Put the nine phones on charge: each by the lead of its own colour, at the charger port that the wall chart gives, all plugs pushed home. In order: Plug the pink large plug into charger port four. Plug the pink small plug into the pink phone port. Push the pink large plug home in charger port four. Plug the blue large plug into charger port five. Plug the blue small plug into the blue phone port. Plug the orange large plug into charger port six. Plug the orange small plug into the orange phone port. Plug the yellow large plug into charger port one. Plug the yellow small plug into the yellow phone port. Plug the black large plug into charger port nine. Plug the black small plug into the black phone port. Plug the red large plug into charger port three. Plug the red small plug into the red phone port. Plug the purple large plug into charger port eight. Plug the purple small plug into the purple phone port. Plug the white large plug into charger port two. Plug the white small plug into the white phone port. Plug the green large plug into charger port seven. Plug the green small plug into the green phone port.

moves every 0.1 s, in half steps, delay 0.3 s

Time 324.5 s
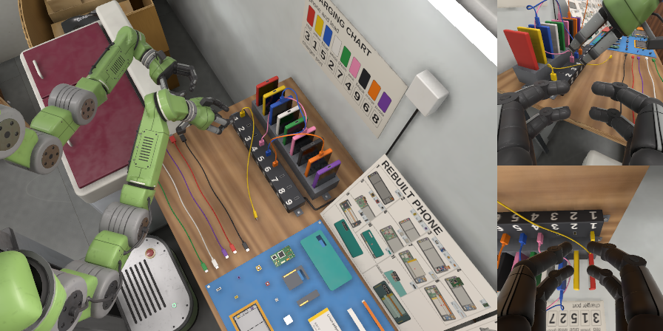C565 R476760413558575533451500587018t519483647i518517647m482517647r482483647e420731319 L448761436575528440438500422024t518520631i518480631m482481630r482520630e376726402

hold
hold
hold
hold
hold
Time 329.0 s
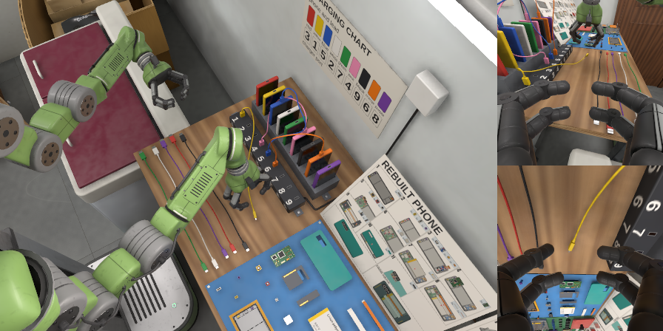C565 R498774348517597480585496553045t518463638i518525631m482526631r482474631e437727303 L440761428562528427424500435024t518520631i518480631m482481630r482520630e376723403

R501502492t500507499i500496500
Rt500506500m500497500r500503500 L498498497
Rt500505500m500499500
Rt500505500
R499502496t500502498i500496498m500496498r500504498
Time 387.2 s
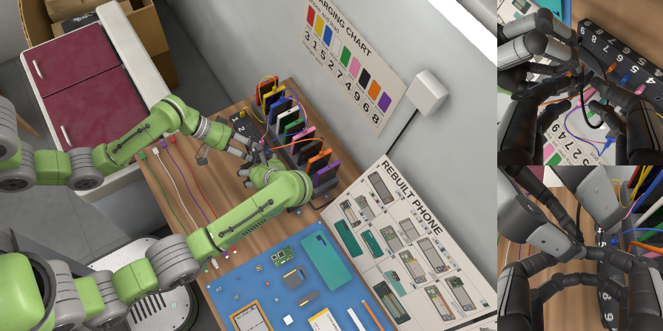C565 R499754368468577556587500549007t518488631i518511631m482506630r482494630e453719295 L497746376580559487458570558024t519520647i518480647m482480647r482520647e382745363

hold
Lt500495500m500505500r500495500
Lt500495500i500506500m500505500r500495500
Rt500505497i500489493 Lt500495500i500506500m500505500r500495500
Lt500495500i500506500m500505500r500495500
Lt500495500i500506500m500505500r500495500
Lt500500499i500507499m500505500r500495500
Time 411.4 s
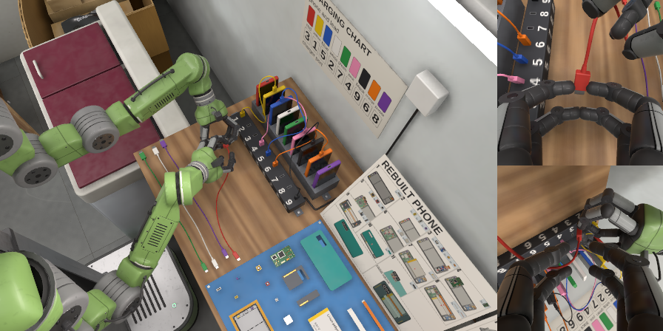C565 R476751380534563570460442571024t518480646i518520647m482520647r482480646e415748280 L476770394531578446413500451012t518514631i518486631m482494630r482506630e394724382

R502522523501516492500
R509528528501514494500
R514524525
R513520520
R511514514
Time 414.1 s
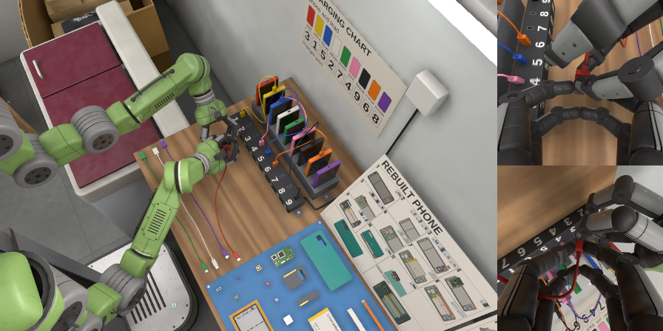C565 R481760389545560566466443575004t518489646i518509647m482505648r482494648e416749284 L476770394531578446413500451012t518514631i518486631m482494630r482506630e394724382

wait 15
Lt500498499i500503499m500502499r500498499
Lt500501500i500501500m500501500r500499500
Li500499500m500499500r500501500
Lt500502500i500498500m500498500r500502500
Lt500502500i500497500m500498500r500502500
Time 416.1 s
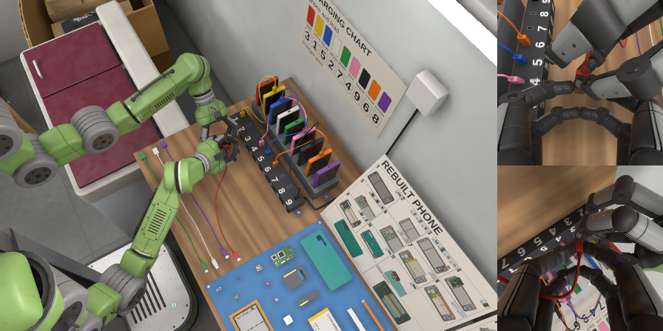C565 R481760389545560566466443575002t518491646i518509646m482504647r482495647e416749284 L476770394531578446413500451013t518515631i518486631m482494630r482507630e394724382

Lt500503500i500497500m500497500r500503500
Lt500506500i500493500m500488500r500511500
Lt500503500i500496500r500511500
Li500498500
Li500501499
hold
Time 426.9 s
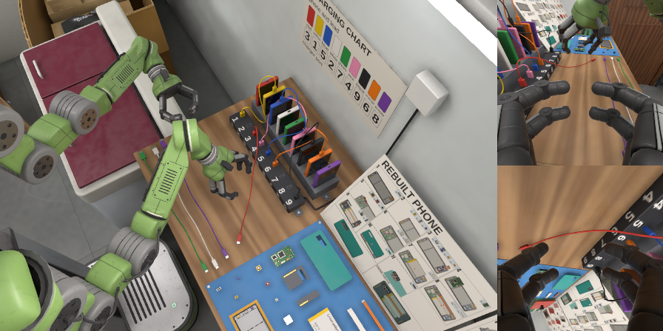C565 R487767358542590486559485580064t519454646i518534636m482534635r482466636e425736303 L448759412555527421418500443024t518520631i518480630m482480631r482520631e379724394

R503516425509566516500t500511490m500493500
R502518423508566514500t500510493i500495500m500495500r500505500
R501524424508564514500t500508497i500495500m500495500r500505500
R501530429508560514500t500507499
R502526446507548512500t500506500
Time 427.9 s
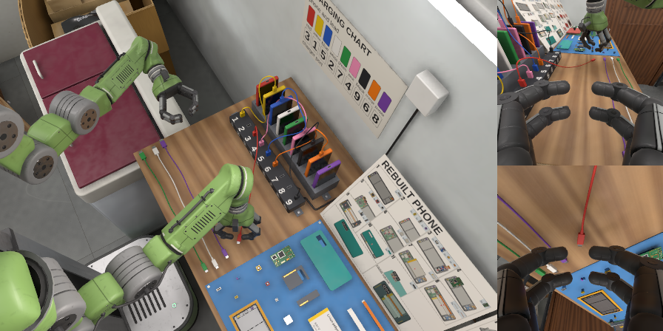C565 R487778326498598478600500492022t519480631i518518631m482518631r482482631e430727289 L448759412555527421418500443024t518520631i518480630m482480631r482520631e379724395

Ri500502501m500502501r500498501
hold
hold
R500500497
R500502497
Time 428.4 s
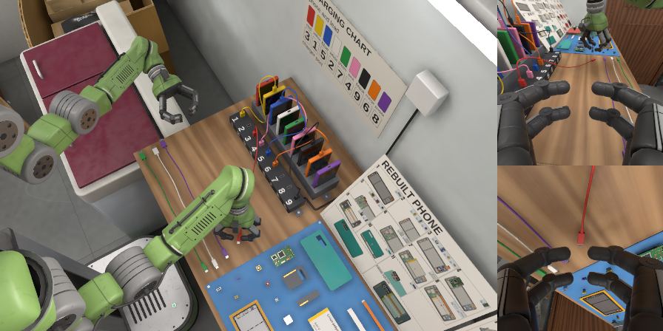C565 R487777326498597478600500493020t519482630i518518631m482517631r482482631e430727289 L448759412555527421418500443024t518520631i518480630m482480631r482520631e379724395

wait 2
R499498498
hold
R498508491500504500500
R497524480500510500500
R493538470500516500500
R493546468500516500500
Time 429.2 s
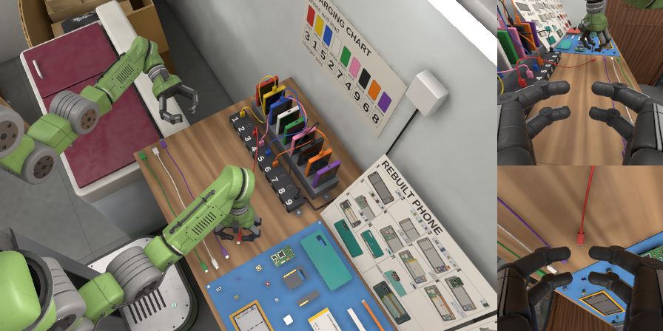C565 R487778326498597478600500492020t519482630i518518631m482517631r482482631e430727289 L448759412555527421418500443024t518520631i518480630m482480631r482520631e379724395

R495542474500512500500
R498534487
R499526496
R499520498502500499500
R499514498
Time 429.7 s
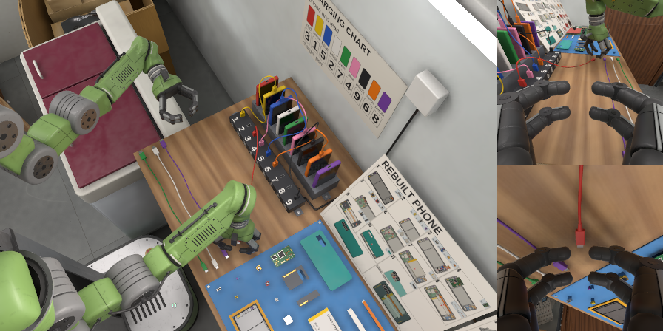C565 R486790320495597478598501481020t519482630i518518631m482518631r482482631e428732286 L448759412555527421418500443024t518520631i518480630m482480631r482520631e379724395

hold
hold
hold
Lt500502502i500498502m500498502r500502502
Ri500499500 Lt500513511i500487511m500487511r500513511
Lt500529516i500467517m500467517r500533517
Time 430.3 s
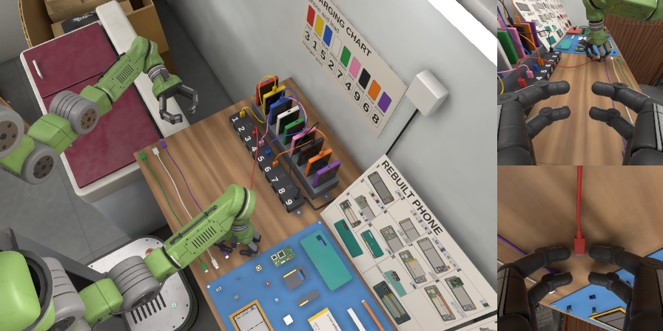C565 R486792320496598478598500481020t519482630i518518631m482518631r482482631e428734286 L448759412555527421418500443024t518520631i518480630m482480631r482520631e379724395

Lt500545513i500458514m500458514r500542514
Lt501539505i500463506m500463506r500537506
Lt501525499i500474499m500474499r500526499
hold
Ri500501500 Li500494499
Li500498500
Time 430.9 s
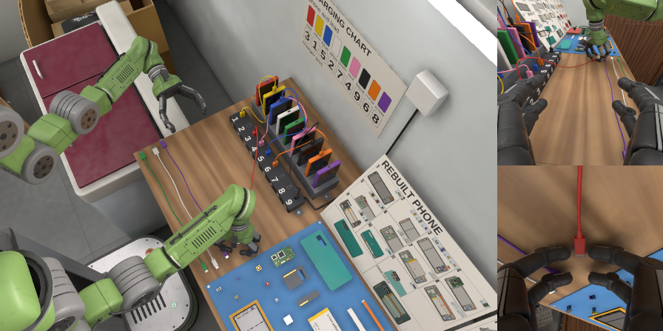C565 R486792320496597478598500481019t519482630i518517630m482518631r482482631e428734286 L448759412555527421418500443116t518568648i518435648m482435648r482565648e379724395

hold
hold
Rt500505500i500495500m500495500r500505500 L502494486508508497500t500492500i500506500m500506500r500494500
L505488474517514492500t500487500i500512500m500511500r500488500
Rm500495500r500505500 L514484469522514489500t500488500i500512500m500512500r500488500
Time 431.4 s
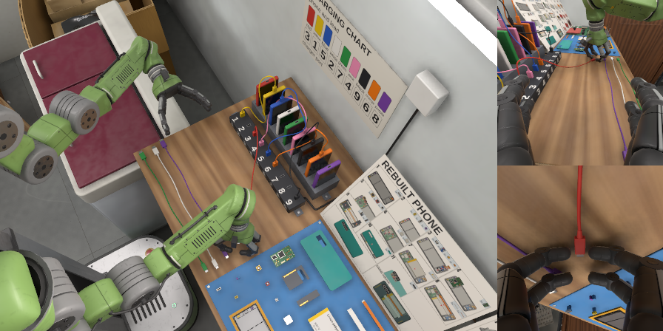C565 R486792320496597478598500481019t519482630i518518630m482518631r482482631e428734286 L448759412555527421418500443126t519574646i518426647m482426647r482574646e379724395

Rt500503500i500495500m500495500r500505500 L520482470526514485500t500492500i500511500m500511500r500489500
Rt500503500i500495500m500495500r500505500 L525478471532514483500t500494500i500511500m500511500r500489500
Rt500498500i500501500m500495500r500505500 L530474467537516479500i500511500m500511500r500488500
Ri500501500m500495500r500505500 L535474466539516478500t500495500i500511500m500511500r500488500
Rm500495500r500505500 L536474465539516478500t500494500i500511500m500511500r500488500
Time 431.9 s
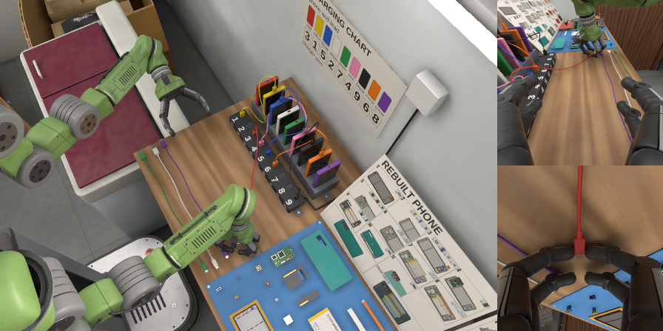C565 R486792320496597478598500481009t519487631i518513631m482511631r482488631e428734286 L451756406549537421413518454102t519559647i518441647m482441647r482559647e380724389

Rt500503499i500495498m500498498r500502498 L539474463539516475500t500492500i500511500m500512500r500488500
Rt500506498i500492497m500495496r500505496 L541474461539516475500t500492500i500511500m500512500r500488500
R499492498m500496496r500504496 L544474462539514475500t500491500i500512500m500512500r500488500
R499480498 L545474463538514477500t500491500i500512500m500512500r500488500
R500466500 L545474466539512475500t500491500i500512500m500512500r500488500
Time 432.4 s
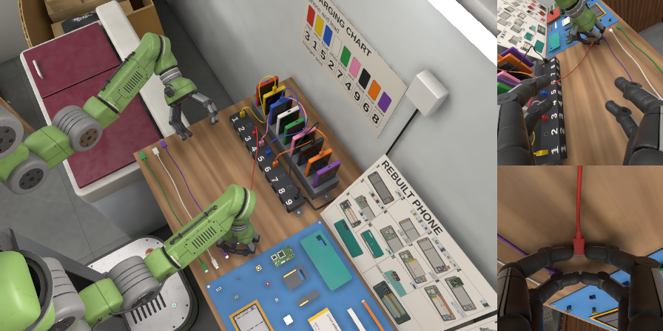C565 R486792320495597478598500481009t519486630i518512630m482506631r482493631e428734286 L461750397548554431415548479076t519550647i518457647m482457647r482541647e382727382

R500456507503498500500r500504498 L543474470538508474500t500490500i500513500m500512500r500488500
R507452530511492502500m500496498 L538476474538508474500t500488500i500511500m500507500r500495500
R515454554522484503500 L534474479539508475500t500488500i500506500m500506500r500494500
R522454576532478506500t500505498i500493497 L528474481540506477500t500488500i500504500m500504500
R526454591538474507500r500505498 L519476486540506477500t500498500i500505499m500505499r500495499
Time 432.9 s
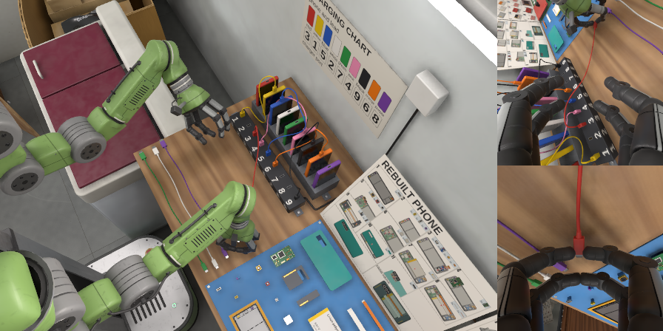C565 R486785321496598480598501482008t519487631i518511630m482506629r482494629e429729286 L474744389554565447427568509045t519535647i518475647m482475647r482524647e384731376

R528454597540472507500t500505497i500492496m500495497r500506497 L506478491538506477500t500496498i500510497m500510497r500490497
R528454597542470506500t500506496i500491495m500494496 L492476496538506477500t500496500i500500499m500501500r500499500
R524452595542470506500i500490494m500493496r500507496 L483476500540506477500t500495499i500502499m500503499r500497499e476526481
R517452592544472505500e541480524 L481478504539506478500t500501501i500495501m500496501r500505501e476526481
R507454585545472506500 L491484502536506481500t500501500i500499500m500499500r500502500
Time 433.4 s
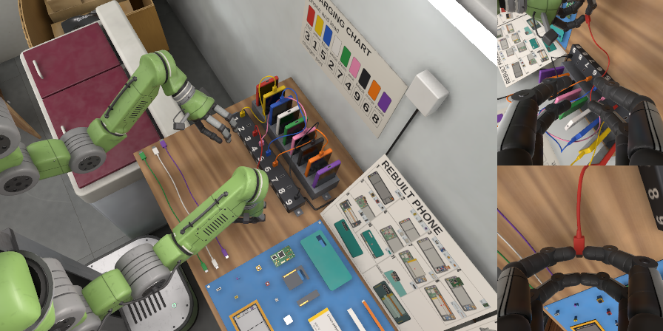C565 R493773345491599509599508506007t519488631i518511631m482506629r482494629e439724293 L479738386566568468444573540023t519524646i518485645m482484645r482516645e382736370

R496452581545472506500 L504488499531504484500t500499501i500497501m500497501r500504501
R487456575542472506500 L509496498524502489500r500502501
R483458570542472506500 L508500501518502491500
R484468555534478505500 L505506504511500494500
R488478537524486505500 L502510506505498496500
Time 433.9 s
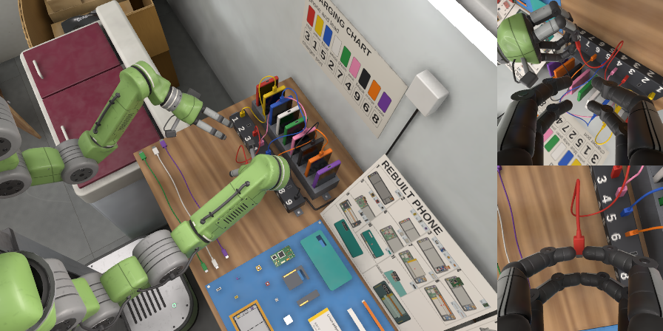C565 R495760369479588542594506535007t519488630i518511630m482506629r482494629e447720299 L478734388576563486459564565023t519521647i518482646m482481646r482519646e377741366

R493488518512492503500
hold
R499498498502500499500
hold
hold
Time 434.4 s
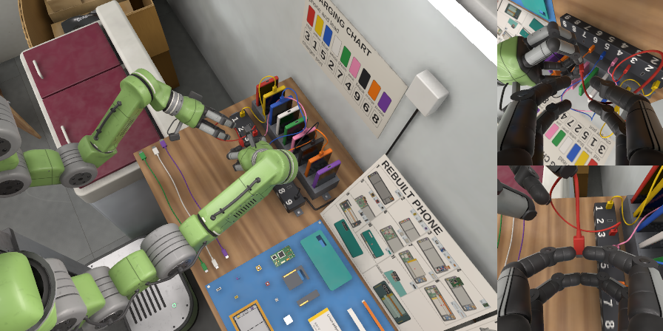C565 R492754381468577555587500549007t519488630i518511630m482506629r482494629e450719301 L480735389579561491461561569023t519520647i518481646m482481646r482520647e376743365

hold
L498500501
hold
hold
hold
L510506497498498504500
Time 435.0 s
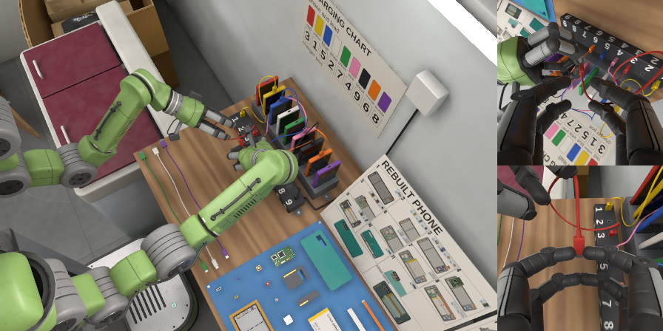C565 R492754381469577556587500549007t519488630i518511630m482506629r482494629e450719301 L480736389579561491461561569023t519520647i518481646m482481646r482520647e376743365

L523516498496496508500
L532524496496496508500
L535526493496498505500
L529524495
R496498498 L521518494
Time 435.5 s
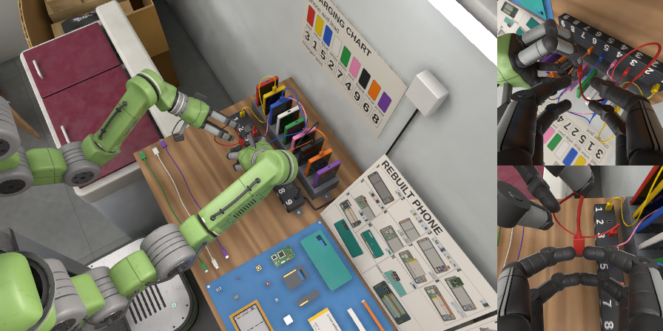C565 R492754381469577556587500549007t519488630i518511630m482506629r482494629e450719301 L484739389576564491457560567023t519520647i518481646m482481646r482520647e380742366

L514514495
L512510496
hold
hold
hold
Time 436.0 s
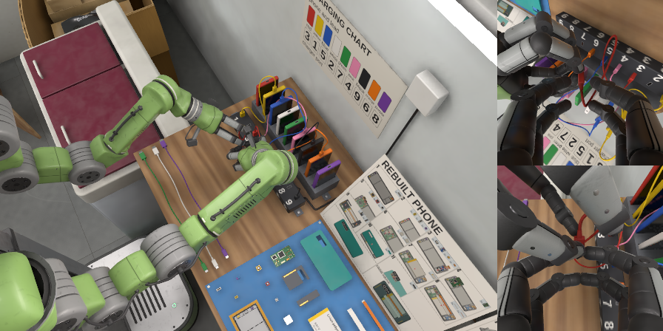C565 R492754380469577556587500549007t519488630i518511630m482506629r482494629e450719300 L490744388575565491456560566023t519520647i518481646m482481646r482520647e383743366

hold
Lr500499500
hold
hold
hold
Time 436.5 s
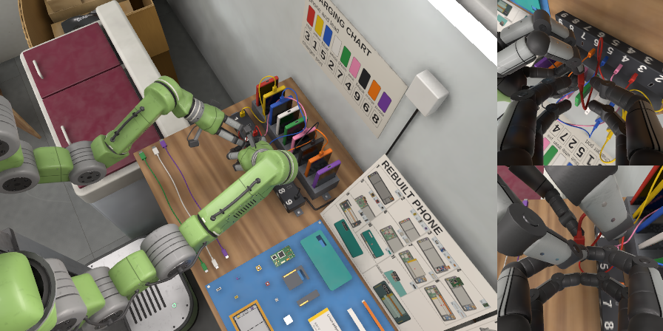C565 R492754381469577556587500549007t519488630i518511630m482506629r482494629e450719300 L490744388576565491456561566023t519520647i518481646m482481646r482520647e383743366

hold
Lt500495500i500504500m500504500r500495500
Lt500494500m500505500
Lt500494500i500504500r500495500
Lt500494500i500504500m500505500r500495500
Lt500494500i500504500m500505500r500495500
Lt500494500i500504500m500505500r500495500
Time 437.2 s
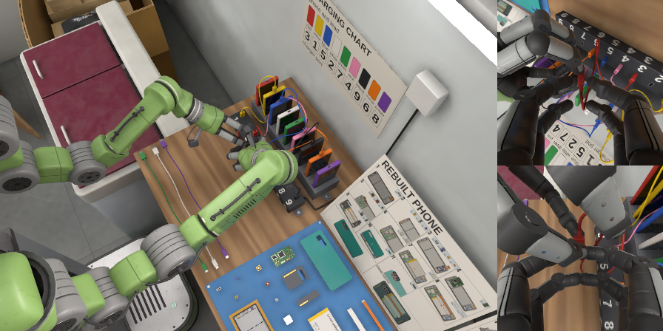C565 R492754381469577556587500549007t519488630i518511630m482506629r482494629e450719300 L490744388576565491456561566014t519514647i518484646m482484647r482515647e383743366

Lt500499500i500505500m500505500r500494500
Li500505500m500505500r500494500
Li500499500m500505500r500494500
Li500499500m500505500r500494499
Lm500506499r500493499
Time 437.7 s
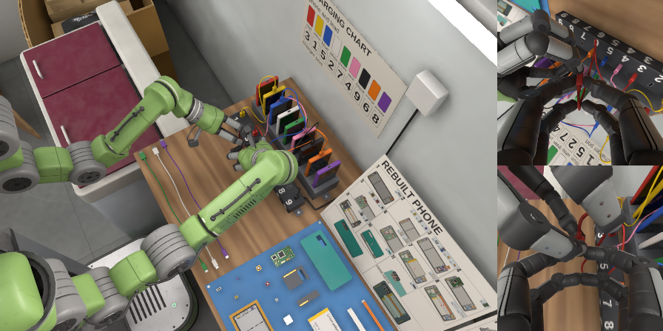C565 R492754380469577556587500549007t519488630i518511630m482506629r482494629e450719300 L490744388576565491456561566006t519510647i518489647m482491647r482509647e383743366

Lm500508499r500492499
Lt500498499i500501499m500504498r500495498
Lt500488495i500516493m500519491r500481490
Lt500476487i500532482m500535477r500465476
Lt500468479i500542469m500546463r500454462
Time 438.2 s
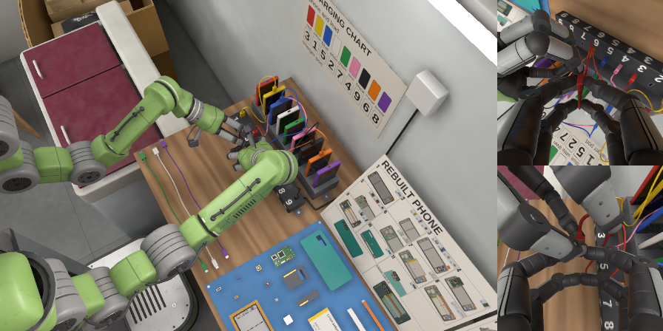C565 R492754380469577556587500549007t519488630i518511630m482506629r482494629e450719300 L490744388576565491456561566007t519511647i518488647m482491649r482508649e383743366

Li500541470r500454463
Lm500543466
Lr500459468
hold
hold
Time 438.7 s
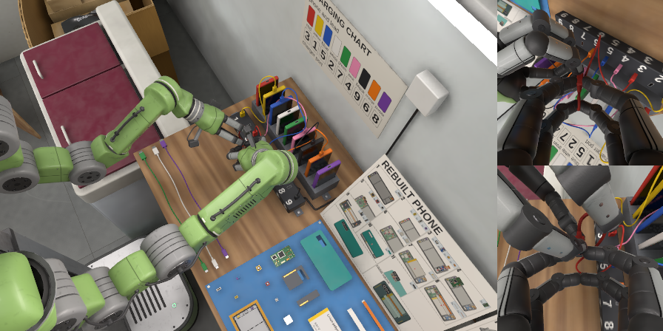C565 R492754381469577556587500549007t519488630i518511630m482506629r482494629e450719300 L490744388576565491456560566001t519507646i518490646m482494646r482503646e383743366

hold
hold
hold
hold
hold
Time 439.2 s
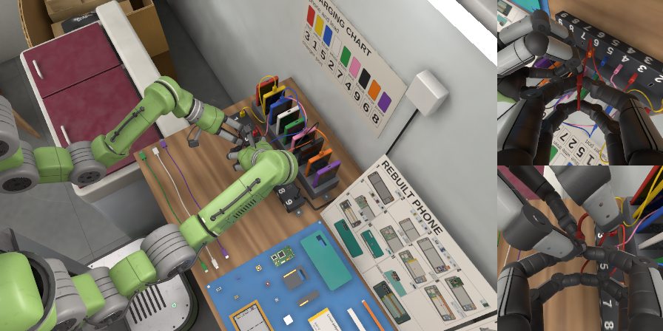C565 R492754380469577556587500549007t519488630i518511630m482506629r482494629e450719300 L491744388576565491456560567001t519507646i518490646m482494647r482504646e383743366

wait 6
Rt500506497i500491495
Rt500501499i500497498m500500499r500500499
Rt500495501i500505500m500509501r500491501
Rt500492501i500509500m500514501r500486501
Rt500492501i500509500
Rt500496500
Ri500502500
hold
hold
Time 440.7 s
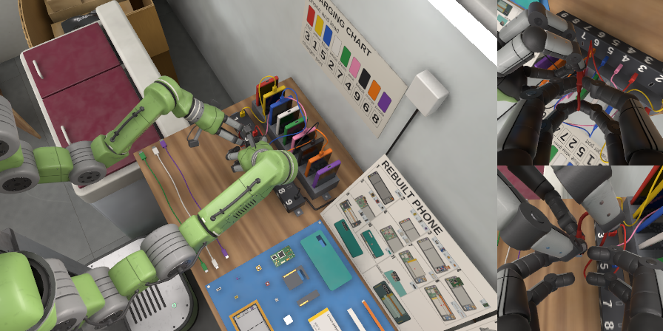C565 R492754381469577556587500549023t519480631i518519630m482518630r482482630e450719300 L490744388576565491456561566001t519507646i518490646m482494647r482504646e383743366

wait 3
R499498498
R501496494
R503492488
R508488481
R510488480 L500498503501500502500
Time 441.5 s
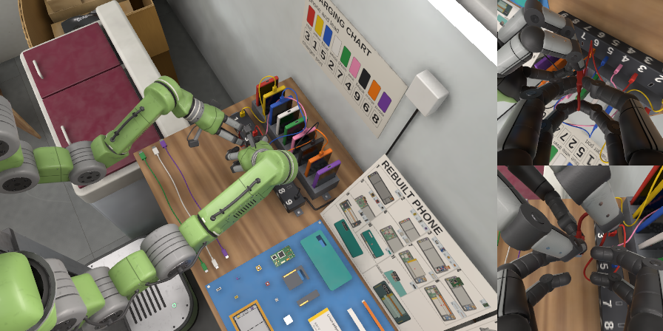C565 R492754380469577556587500549024t519480631i518520630m482520630r482480630e450719300 L490744388576565491456561566001t519507646i518490646m482494647r482504646e383743366

R508488484504502502500 L502496519508500504500
R505490496510506503500 L506492541515500506500
R500496517514510505500 L511488564526502511500
R496500531518512507500 L514486582532502513500
R493502538520514507500 L516484591536502515500
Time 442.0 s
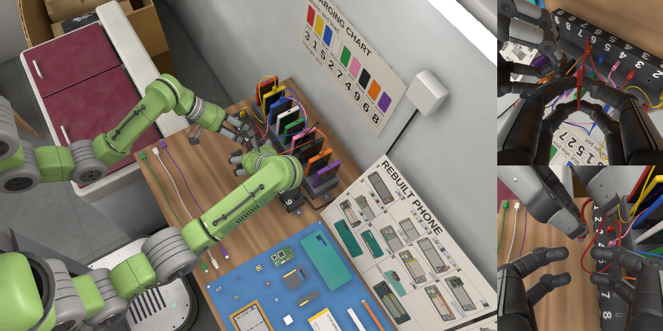C565 R495751377469574560589499546024t519480631i518520630m482520630r482480630e450719298 L492743394573568495454554571001t519507646i518490646m482494647r482504646e385741368

R493502540522514506500 L516484594539500515500
R493504543524514505500 L516482594539500515500
R491502544525516506500 L516484591538502514500
R489504546523516508500 L519486588535502513500
R491504544525516506500 L523490578530500513500
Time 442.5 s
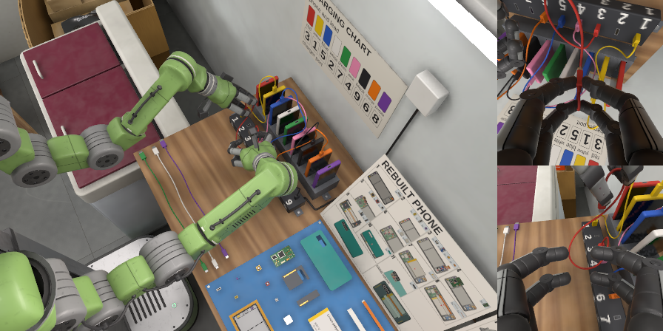C565 R494751388473561575593497536024t519480631i518520630m482520630r482480630e448725297 L496740417564575516451524584001t519507646i518490646m482494647r482504646e398734376

R492502546525516506500 L533492560520500507500
R491504544525516506500 L541496544512500503500
R493502543525516506500 L545500533
R492504539522516506500 L544502525
R493502533519514506500 L532500516
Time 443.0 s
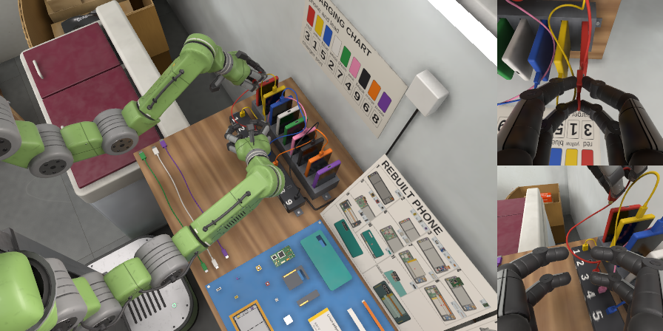C565 R492752402482540590598497520024t519480631i518520630m482520630r482480630e443731297 L505739438557576532451500587001t519507646i518490646m482494647r482504646e408727383

R492502529516510505500 L519500508
R494500522512508503500 L508504501
R495500514510506503500 L502506499
R498498507
hold
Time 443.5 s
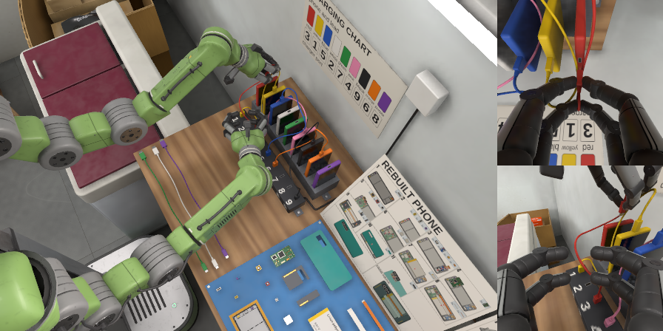C565 R491753410490527596599500511024t519480631i518520630m482520630r482480630e440735298 L512740441557576532451500587001t519507646i518490646m482494647r482504646e413722386

hold
R498498497
hold
hold
hold
